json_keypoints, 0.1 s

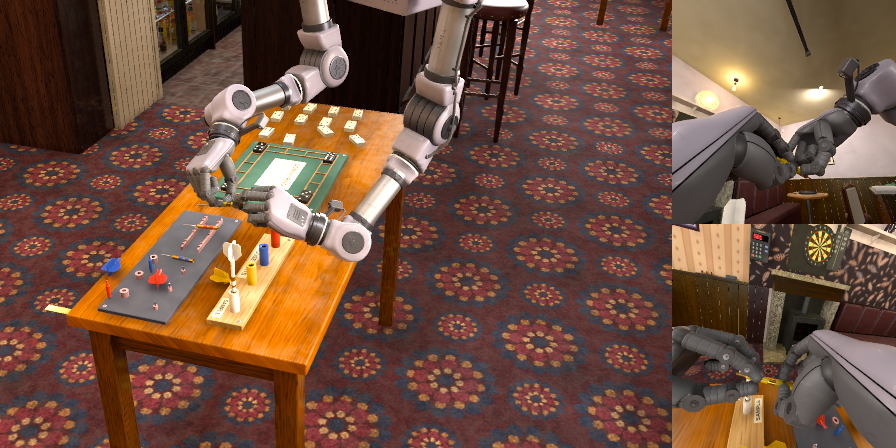R 430 -20 190, 15 46 -88, 98 4 19, 0, tips 15 37 108, 21 54 110, 5 45 63, -12 43 56, -28 40 51. L 409 17 207, 38 -90 -21, -47 1 -88, 2, tips 16 -36 124, 21 -53 125, 5 -54 125, -11 -40 66, -27 -38 59. Base. Camera 1217 1006 940, -63 -58 -52, -69 73 2
{"right": {"points": [412.0, -75.4, 294.9, 420.4, -20.9, 187.8, 440.0, -20.0, 191.7], "thumb": [15.3, 36.5, 108.3], "index": [21.4, 53.7, 109.8], "middle": [5.0, 44.6, 62.8], "ring": [-11.8, 42.8, 55.9], "little": [-27.7, 39.9, 50.8]}, "left": {"points": [363.2, 125.4, 232.1, 403.7, 17.4, 197.0, 414.2, 17.3, 216.4], "thumb": [15.6, -36.5, 124.2], "index": [20.9, -52.7, 125.2], "middle": [5.0, -54.3, 125.0], "ring": [-11.3, -40.1, 66.0], "little": [-27.1, -37.7, 59.1]}, "base": [0.0, 0.0, 0.000]}

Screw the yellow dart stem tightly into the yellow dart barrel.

{"right": {"points": [412.5, -75.3, 295.4, 420.9, -20.8, 188.3, 440.5, -19.9, 192.2], "thumb": [17.1, 42.7, 105.3], "index": [21.5, 46.3, 105.2], "middle": [5.0, 45.1, 63.5], "ring": [-11.7, 42.8, 55.8]}, "left": {"points": [367.6, 127.2, 229.8, 408.3, 19.0, 196.1, 410.4, 15.6, 215.7], "thumb": [15.5, -43.3, 122.2], "index": [20.9, -51.8, 124.2], "middle": [5.0, -50.5, 123.9], "ring": [-11.3, -40.1, 63.0], "little": [-27.1, -37.7, 56.1]}, "base": [0.0, 0.1, 0.000]}
